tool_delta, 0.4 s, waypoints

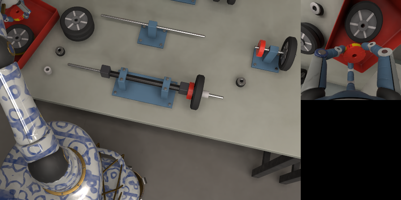R -457 1187 702, 11 99 -4, -87 11 47, 50, tips 0 -23 146, 33 19 146, -33 18 146. Base. Camera 1293, 0 95 30, 100 0 0

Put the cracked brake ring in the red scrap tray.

R487535514481502502486t500514493i477489492m522490492
